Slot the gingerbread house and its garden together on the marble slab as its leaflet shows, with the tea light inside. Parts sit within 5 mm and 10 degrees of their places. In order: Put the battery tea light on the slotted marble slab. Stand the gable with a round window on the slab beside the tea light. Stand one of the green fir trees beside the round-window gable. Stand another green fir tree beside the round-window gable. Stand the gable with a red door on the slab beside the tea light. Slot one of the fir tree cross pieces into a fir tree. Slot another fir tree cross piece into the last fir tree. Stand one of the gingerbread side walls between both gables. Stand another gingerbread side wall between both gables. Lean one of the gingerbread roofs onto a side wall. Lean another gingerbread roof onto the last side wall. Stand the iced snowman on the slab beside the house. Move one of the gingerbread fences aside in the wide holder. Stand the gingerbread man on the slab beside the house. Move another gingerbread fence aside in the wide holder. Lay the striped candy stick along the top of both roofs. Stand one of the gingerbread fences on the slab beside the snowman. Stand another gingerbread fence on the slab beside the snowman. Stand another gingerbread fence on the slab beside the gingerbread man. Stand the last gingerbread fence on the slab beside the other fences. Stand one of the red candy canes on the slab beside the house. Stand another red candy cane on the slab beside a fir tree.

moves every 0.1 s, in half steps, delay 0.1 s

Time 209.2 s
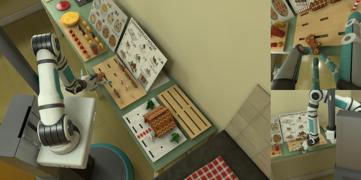C560 R415834461533572561466570437026t500479647i611464630m513517647r488517647l387464629e396688412

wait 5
R502500498
hold
R502498498
hold
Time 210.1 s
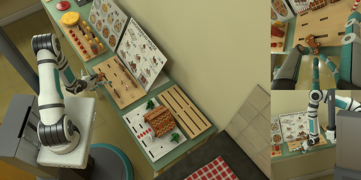C560 R416834461533572561466570437026t500479647i611464630m513517647r488517647l387464629e396688412

hold
R500502498
R500506498
R500512498
R500514498
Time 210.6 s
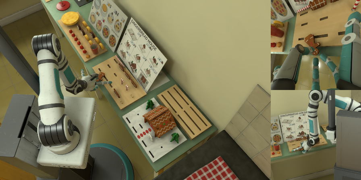C560 R415835461533572561466570437026t500479647i611464630m513517647r488517647l387464629e396689412

R500510498
R500506498
R502502500
R504498502
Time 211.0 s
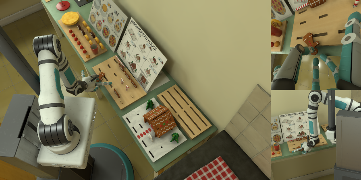C560 R415838461533572561466570437026t500479647i611464630m513517647r488517647l387464629e396691413

R505498507
R507498511
R509498511
R509498511
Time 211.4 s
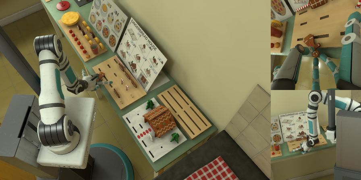C560 R416838464533572561466570437026t500479647i611464630m513517647r488517647l387464629e397691414

R509498511
R507498511
R505498507
R504498502
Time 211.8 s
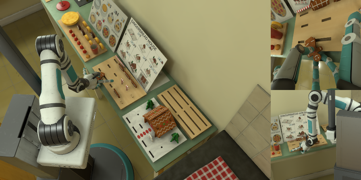C560 R418838466533572561466570437026t500479647i611464630m513517647r488517647l387464629e398692414

R502492500
R502486500
R502484498
R502486498
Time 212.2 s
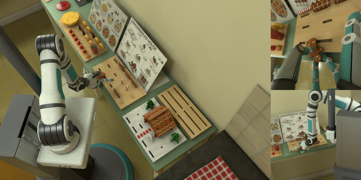C560 R418836467533572561466570437026t500479647i611464630m513517647r488517647l387464629e399691414

R502484500
R502484500
R504486500
R504486500
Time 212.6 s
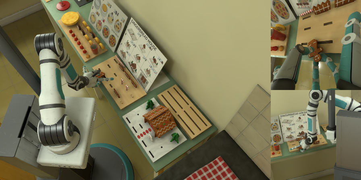C560 R418833467533572561466570437026t500479647i611464630m513517647r488517647l387464629e399688412

R504486502
R502486502
R504486502
R504486502
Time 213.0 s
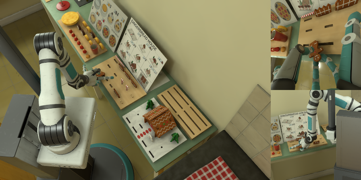C560 R419831468533572561466570437026t500479647i611464630m513517647r488517647l387464629e400685411

R503486504
R503488504
R503488504
R503488504t500502500i501500499m499498500r501498500
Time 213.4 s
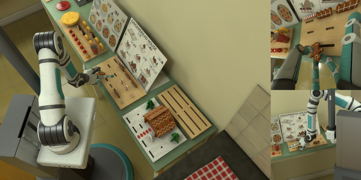C560 R419828469533572561466570437026t500479647i611464630m513517647r488517647l387464629e400683410

R505488505t500502499m499498499r501498499
R505490505t500506497i499500500m497496497r503495497l503501503
R502494500t500503500i502499498m498498500r502498500l500499500
R500500496t500503501m498498501r502497501l500500499
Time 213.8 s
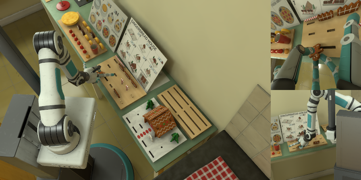C560 R420826471533572561466570437018t500484645i609464633m510514645r490514645l388464630e401682410

R499502494m498498501l499500499
Rt500504500m497496500r503496500
Rt500505500m497496500r503496500
Rt500505500m497496500r503496500
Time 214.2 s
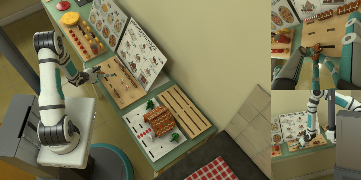C560 R420827470533572561466570437012t500486646i612463630m508512647r492511647l387464629e401682410

Rt500505500m497496500r503496500
Rt500500499m496495500r504495500
Rt500503498m498497498r503497498
Rt500508495i498501501m496494495r505494495l504501504
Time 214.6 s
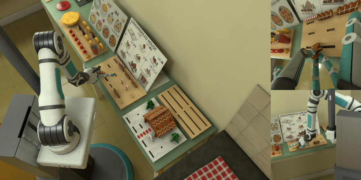C560 R420827470533572561466570437007t500488647i612463630m507509648r493509649l387464629e401682410

Rt500513493i495502504m493492492r507492492l506502505
Ri493503506r507491493l506502505
Ri494502504l506502505
R502494498i497501502m494491494l506502505
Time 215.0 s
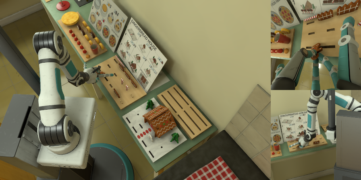C560 R420827470533572561466570437004t500490646i603467638m506508646r494508647l393466634e401682410

R502492498i499500501l506502505
R500486498l506502504
R500478498i502499499m493492494l506502504
R500470498
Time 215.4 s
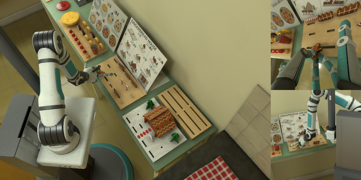C560 R420825470533572561466570437004t500490646i599468641m507508646r494508647l400468640e401681409

R502468498l505501503
R502466496
R502468498
R500476498
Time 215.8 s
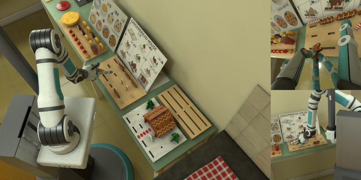C560 R420818470533572561466570437004t500490646i600468640m506508646r494508647l405469643e401675406

R500486498
R500492498
hold
hold
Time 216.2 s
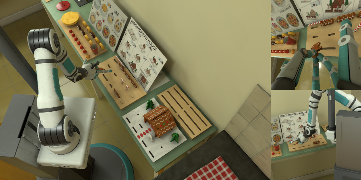C560 R420815470533572561466570437004t500490646i600468640m506508646r494508647l406469643e401672404

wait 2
R504498499498502504500t500512493i499500500l501501500
R506498499493506507500
R512498499487512510500i498501501m494492495l502501501
R514498498480516516500i495502503l503501501
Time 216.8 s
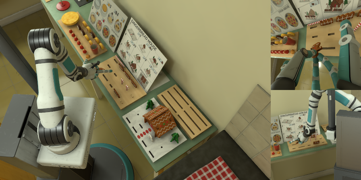C560 R420815470532574559463567436004t500490646i598468641m506509646r494508647l407470643e402671403

R516498498478516517500
R514498500480516518500i496501502m494491494l503501501
R512498499482514516500
R510498499484512516500i498501501r506491494
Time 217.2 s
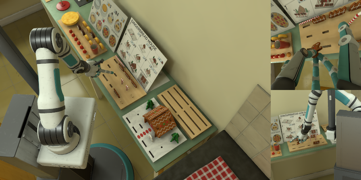C560 R423816470529585543449552432004t500490646i594469643m506509647r494508647l410471645e406669402

R512500497486510514500i497501501
R510500497488510513500
R510500497491510511500
R508500497491508511500i498501501
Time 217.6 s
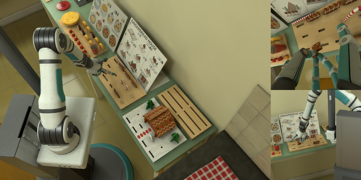C560 R425816470523592532438539432004t500490646i591471644m506508647r494508647l411471645e409668401

R508500497490508513500
R508500497488510513500
R510500497488510515500
R510500497488512517500
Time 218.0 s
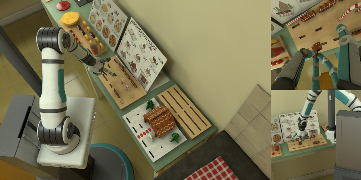C560 R427816470517596524431529434004t500490646i589471645m506508647r494508647l411471645e413669402

R512500497488514519500
R512500497485516522500
R514500500485516522500
R512500499487514521500
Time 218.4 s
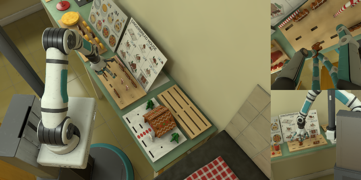C560 R429817470506599513421513440004t500490646i589471645m506508647r494508647l411471645e417671403

R508504499492508515500
R504506499497504508500
hold
R500500498500502502500
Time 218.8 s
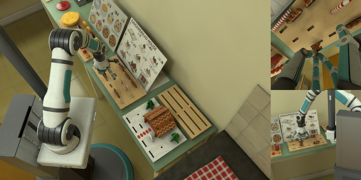C560 R431818470495600507417500445004t500490646i589471645m506508647r494508647l411471645e422674404

R500500498
R500500498500500500500
hold
hold
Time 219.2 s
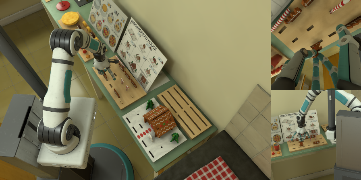C560 R431818470495600506416499445004t500490646i589471645m506508647r494508647l411471645e422675404

hold
hold
R498500498498500502500
R498502498
R498502498498500502500
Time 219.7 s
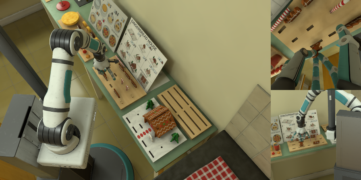C560 R430819470494600505416498445004t500490646i589471645m506508647r494508647l411471645e422675405

hold
hold
Rt500513492m494492494r505492494
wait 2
R498502498
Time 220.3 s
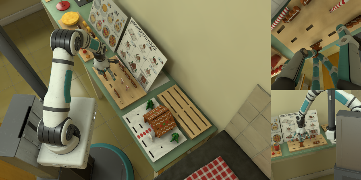C560 R430819470494600505416497445004t500491646i589471645m506509646r494509646l411471645e422676405

R498504498
R498506498
R500504498
R500506498
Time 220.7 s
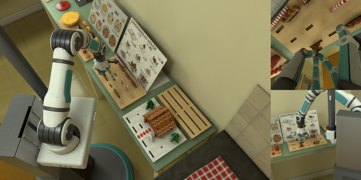C560 R430820470494600505416497445004t500491646i589471645m506509646r494509646l411471645e422676405

R500508498
R500508498
R500504498
R500502498
